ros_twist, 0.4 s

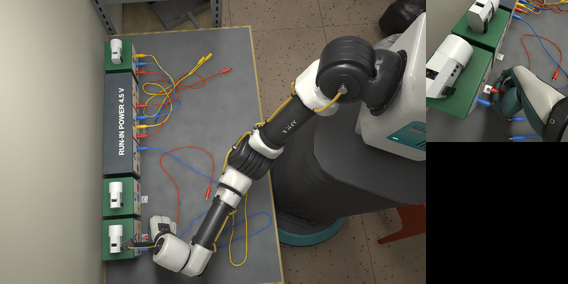R 447 -493 35, 43 -21 -88, -87 -37 -34, 0, tips 18 36 106, 21 56 108, 7 45 62, -10 43 56, -22 42 50. Base. Camera 390 -313 1094, -27 -10 -96, -35 94 0

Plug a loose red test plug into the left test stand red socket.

twist: {linear: {x: 0.002, y: -0.010, z: 0.000}, angular: {x: 0.03, y: 0.01, z: -0.10}}
gripper: {position: 0.000}
thumb: {thumb_x: 0.002, thumb_y: 0.000, thumb_z: 0.000}
index: {index_x: 0.000, index_y: 0.000, index_z: 0.000}
middle: {middle_x: 0.000, middle_y: 0.000, middle_z: 0.000}
ring: {ring_x: 0.000, ring_y: 0.000, ring_z: 0.000}
little: {little_x: 0.000, little_y: 0.000, little_z: 0.000}
cmd_vel: {linear: {x: 0.000, y: 0.000}, angular: {z: 0.000}}
